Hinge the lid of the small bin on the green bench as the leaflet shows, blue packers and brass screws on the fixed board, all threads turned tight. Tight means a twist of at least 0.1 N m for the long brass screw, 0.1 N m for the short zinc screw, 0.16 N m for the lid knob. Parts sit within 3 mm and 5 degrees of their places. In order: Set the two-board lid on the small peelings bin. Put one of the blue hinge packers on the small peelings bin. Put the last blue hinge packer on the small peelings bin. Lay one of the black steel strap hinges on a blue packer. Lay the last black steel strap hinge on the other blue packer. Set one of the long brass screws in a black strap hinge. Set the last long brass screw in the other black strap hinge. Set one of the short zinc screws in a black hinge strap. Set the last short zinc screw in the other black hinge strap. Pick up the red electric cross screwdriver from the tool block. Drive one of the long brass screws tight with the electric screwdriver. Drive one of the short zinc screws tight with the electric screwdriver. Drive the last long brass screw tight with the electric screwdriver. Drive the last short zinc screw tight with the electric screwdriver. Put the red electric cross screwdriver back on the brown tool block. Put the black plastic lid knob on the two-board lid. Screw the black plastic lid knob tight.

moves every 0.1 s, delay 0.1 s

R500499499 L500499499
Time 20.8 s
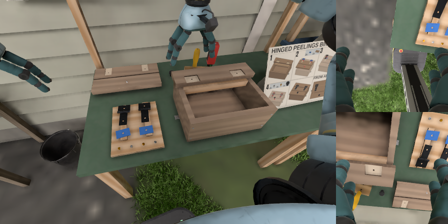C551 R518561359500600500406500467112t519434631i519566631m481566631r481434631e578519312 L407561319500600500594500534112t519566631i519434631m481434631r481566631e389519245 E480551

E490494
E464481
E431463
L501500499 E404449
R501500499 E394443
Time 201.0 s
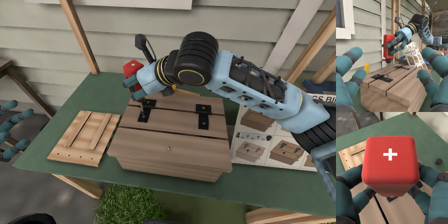C549 R478567336438561549561498579036t519474631i519525631m481526630r481474631e581562293 L415567301585470543545500411080t519548631i519452631m481452631r481548631e382543214 E508549

R501505500
hold
hold
hold
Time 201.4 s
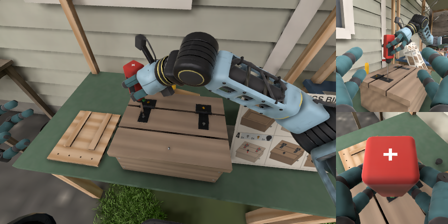C549 R478567336438561549561498579036t519474631i519525631m481526630r481474631e581562293 L415567301585470543545500411080t519548631i519452631m481452631r481548631e382543214 E508549

hold
hold
hold
R500504500
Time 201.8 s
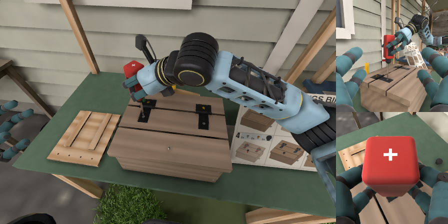C549 R478567337438561549561499579036t519474631i519525631m481526630r481474631e581562293 L415567301585470543545500411080t519548631i519452631m481452631r481548631e382543214 E508549

hold
hold
hold
R501504499
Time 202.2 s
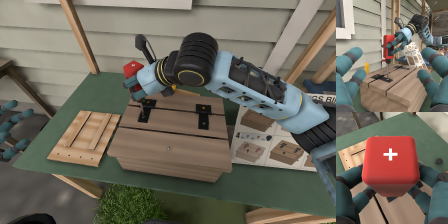C549 R478567337438561549561499579036t519474631i519525631m481526630r481474631e581562293 L415567301585470543545500411080t519548631i519452631m481452631r481548631e382543214 E508549

hold
hold
hold
R502504500499501500500i501466484m501465484r501534485
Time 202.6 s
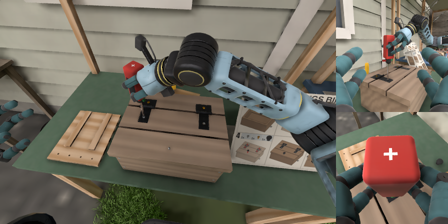C549 R478567336438561549561498579036t519474631i519525631m481526630r481475631e581563293 L416567301585470543545500411080t519548631i519452631m481452631r481548631e382543214 E508549

hold
hold
hold
hold
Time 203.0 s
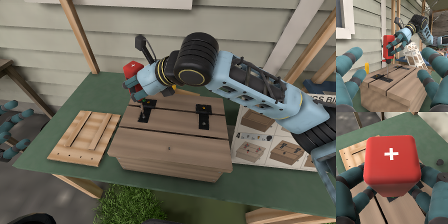C549 R478567336437561548560498580036t519474631i519526631m481527631r481475630e581563293 L416567301585470543545500411080t519548631i519452631m481452631r481548631e382543214 E508549

hold
hold
hold
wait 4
R501501500499500500500
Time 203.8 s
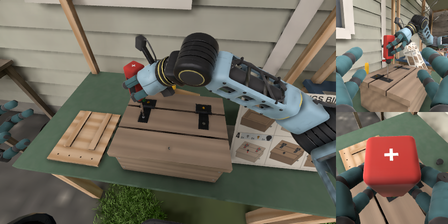C549 R478567336438561549560498580036t519474631i519526631m481527630r481475630e581563293 L416567301585470543545500411080t519548631i519452631m481452631r481548631e382543214 E508549

R501499500499497500500
R501496500499495500500
R502492501499493500500
R502483501
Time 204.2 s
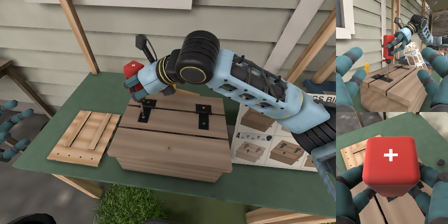C549 R478567336436562546558499582036t519474631i519526631m481526630r481475631e581563293 L416567301585470543545500411080t519548631i519452631m481452631r481548631e382542213 E508549

R504474502500498500500
R510475508499505499500
R518480517498513499500
R525488527497520498500
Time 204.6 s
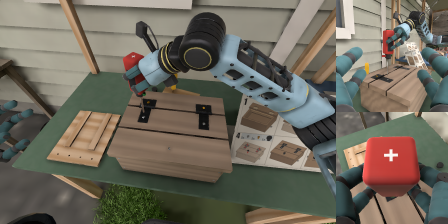C549 R479561338436563545557499582036t519474631i519526631m481526630r481474631e581560293 L416567300585470543545500411080t519548631i519452631m481452631r481548631e382542213 E508549

R530491533497524498500
R532493536497526497500
R533494536497526497500e497483502
R534495537496527497500e495483502
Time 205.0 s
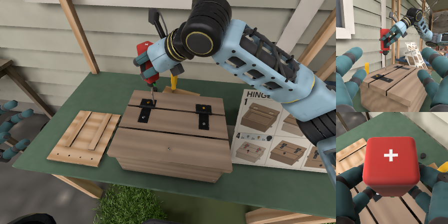C549 R489559350452566557577501564036t519474631i519526631m481526630r481474631e580555293 L416567300585470543545500411080t519548631i519452631m481452631r481548631e382542213 E508549

R534497537496527497500e494483502
R533499537496527497500
R533502537497527497500
R532505536500527497500
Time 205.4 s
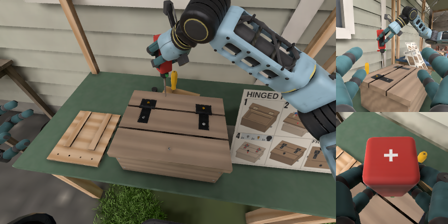C549 R498559360468570564590501544036t519474631i519526631m481526630r481474631e579552294 L416567300585470543545500411080t519548631i519452631m481452631r481548631e382543213 E508549

R532508536502527498500
R532511535504527499500
R532514535505527499500
R532516535505527500500
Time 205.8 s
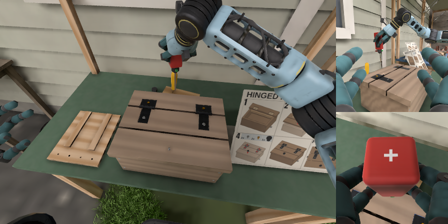C549 R508562372488570571598499518036t519474631i519526631m481526630r481474631e576550295 L416567300585470543545500411080t519548631i519452631m481452631r481548631e382543213 E508549

R531517535506527499500
R531518535506526499500e481501503
R530519535506526499500e477500503
R530518533505525500500
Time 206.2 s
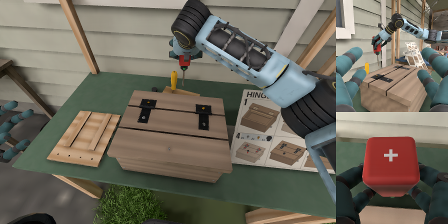C549 R518568384511566574599498487036t519474631i519526631m481526630r481474631e570550296 L416567300585470543545500411080t519548631i519452631m481452631r481548631e382542213 E508549

R527517530505524500500
R521519522504518500500
R513520514503512499500
R507516506
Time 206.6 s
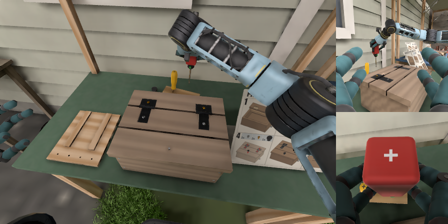C549 R526573392527563573594499466036t519474631i519526631m481526630r481474631e562551296 L416566300585470543545500411080t519548631i519452631m481452631r481548631e382542213 E508549

R504509501
Ri501466484m501466485r501534484
hold
hold
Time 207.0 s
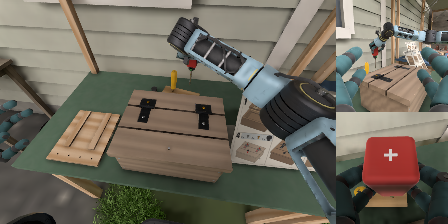C549 R526576393529562573593499464036t519474631i519526631m481526630r481474631e561552297 L416566300585470543545500411080t519548631i519452631m481452631r481548631e382542213 E508549

hold
R501510496
R501520495
R501530493501500500500
R500532493
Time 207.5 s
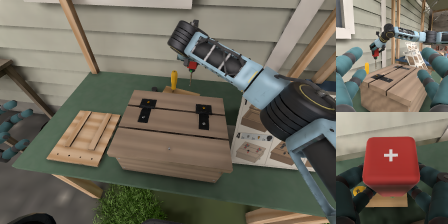C549 R526578393529562573593498464036t519474631i519526631m481526630r481474631e562554297 L416566300585470543545500411080t519548631i519452631m481452631r481548631e382542213 E508549

R500530494
R501526496e502510499
R501521497
R501518498
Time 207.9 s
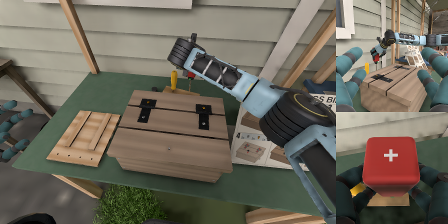C549 R526588392529562573593499464036t519474631i519526631m481526630r481474631e564559296 L416566300585470543545500411080t519548631i519452631m481452631r481548631e382542213 E508549

R500511498
hold
R501501498
hold
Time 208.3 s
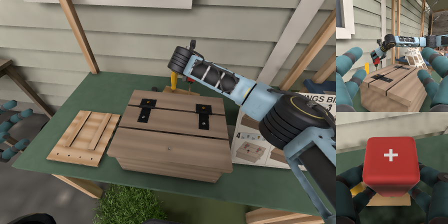C549 R526592392529562573593499464036t519474631i519526631m481526630r481474631e564560296 L416566300585470543545500411080t519548631i519452631m481452631r481548631e382542213 E508549

R501499498
hold
R501499498
R501504498
R501509498
R501514498
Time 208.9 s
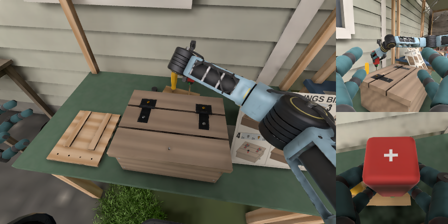C549 R526593392529562573593499464036t519474631i519526631m481526630r481474631e564561296 L416566300585470543545500411080t519548631i519452631m481452631r481548631e382542213 E508549

R501516498
R501517500
Rt500523492i500466485
hold
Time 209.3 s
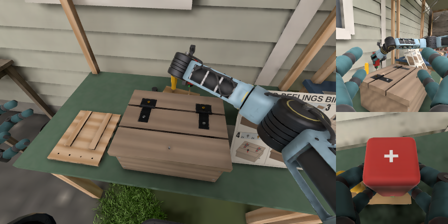C549 R526597392529562573593499464036t519474631i519526631m481526630r481474631e564563296 L416566301585470543545500411080t519548631i519452631m481452631r481548631e382542214 E508549

hold
hold
hold
R501510499e497512497
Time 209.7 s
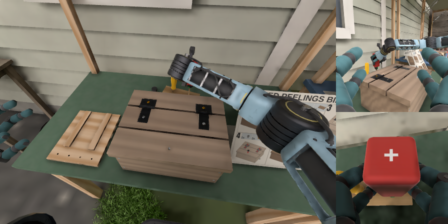C549 R526598392529562573593499464036t519474630i519526631m481526630r481474631e563563296 L416566300585470543545500411080t519548631i519452631m481452631r481548631e382542213 E508549

R501521499e495519496
R501526498e494523495
R501524498t500518494i500473490m500473490r500527490e494519496
R500515498t500506499i500490498m500490498r500510498e495512497
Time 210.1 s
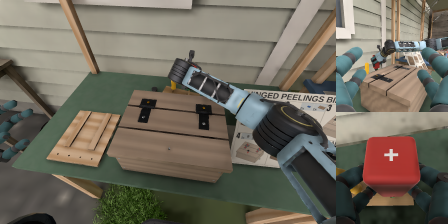C549 R526603392529562573593499464036t519474631i519526631m481526630r481474631e562567295 L416566300585470543545500411080t519548631i519452631m481452631r481548631e382542213 E508549

R500508498t500499500i500501500m500501500r500499500
Rt500497500i500503500m500503500r500497500
Rt500495500i500505500m500505500r500495500
Rt500485500i500514500m500514500r500485500
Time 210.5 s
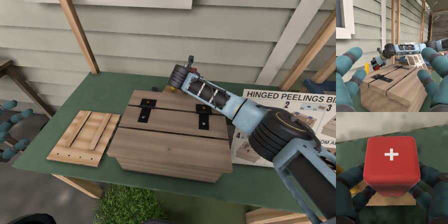C549 R526607392529562573593499464040t519472631i519528631m481528631r481472631e562570294 L416566300585470543545500411080t519548631i519452631m481452631r481548631e382542213 E508549

Rt500487500r500487500
Rt500491500i500509500m500509500
Rt500498500r500496500
Rr500499500
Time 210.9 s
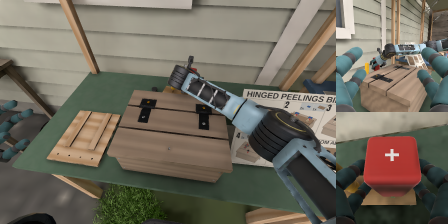C549 R526607392529562573593499464065t519459631i519540631m481540631r481460631e562570294 L416567300585470543545500411080t519548631i519452631m481452631r481548631e382542213 E508549

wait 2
Lt500501500i500499500m500499500r500501500
Lt500506501i500494501m500494501r500506501
R501499499 Lt500512501i500488501m500488501r500512501
Lt500512501i500484500m500484500r500516500
Lt500512499i500487499m500487499r500513499
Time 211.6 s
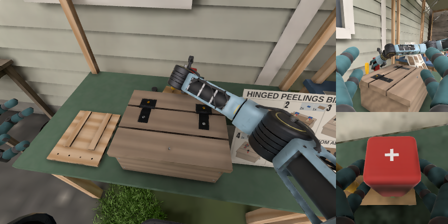C549 R526607392529562573593499464066t519459631i519541631m481541631r481459631e562570294 L416566300585470543545500411096t519556632i519445632m481445632r481555632e382542213 E508549

Li500492499m500492499
hold
Lt500502500
Lr500501500
R501492498 L503500502504500504500t500487500i500513500m500513500r500488500
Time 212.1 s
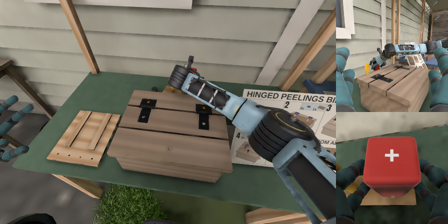C549 R526607392529562573593499464066t519459631i519541631m481541631r481459631e562570294 L416566300585470543545500411112t519566631i519434631m481434631r481565631e382542213 E508549

R501479496499500501500e501500500 L507502508511500511500t500488500
R500463493499500502500 L512504516520500521500t500489500i500512500m500512500r500488500
R499450489498500503500 L516506523530500530500t500490500i500511500m500511500r500489500
R500442484 L520507528536500537500t500489500i500512500m500511500r500489500e490514521
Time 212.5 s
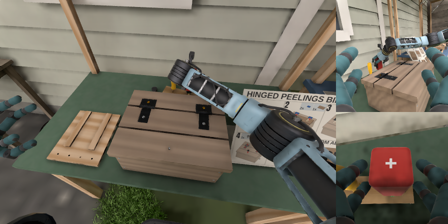C549 R526599390528563572593500464066t519459631i519541631m481541631r481459631e563569294 L418568304590478538543522412088t519552631i519448631m481448631r481552631e381544216 E508549

R503437476 L522508531540500541500t500489500i500512500m500512500r500489500e491513519
R515441470 L523508532542500543500t500489500i500512500m500511500r500489500e492512519
R533450466 L523508532543500543500t500489500i500512500m500511500r500489500e493509518
R551462464 L524507532543500544500t500489500i500512500m500511500r500489500e494507518
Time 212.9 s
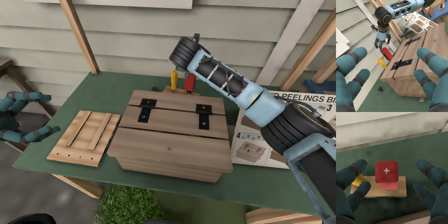C549 R527583384527564572594501465066t519459631i519541631m481541631r481459631e568566295 L424571312594499533526565428064t519540632i519460631m481459631r481541631e379547220 E508549

R563470464500500499500 L524508532543500544500t500489500i500512500m500512500r500489500
R568475464 L524507532542503543500t500495500i500505500m500510500r500490500
R569477465e559500474 L524508532542508541500t500495500i500505500m500505500r500495500
R569477465500501499500e557498470 L523508533540516539500t500498499m500502499r500498499
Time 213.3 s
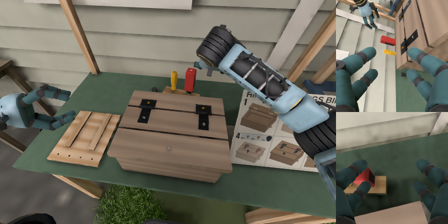C549 R544574374526563573594501465066t519459631i519541631m481541631r481459631e584566291 L431575323589525537489593465042t519529632i519471631m481471631r481529632e377550226 E508549

R569477465e554495467 L524508534538523538500t500493498i500509498m500507498r500493498
R570477465500501499500e553493462 L524508534535529538500t500499500i500501500m500501500r500499500
R570478465 L525508534534532538500t500497500i500505499m500506499r500494499
R571478464 L525509534533533538500t500502501i500498501m500498501r500501501
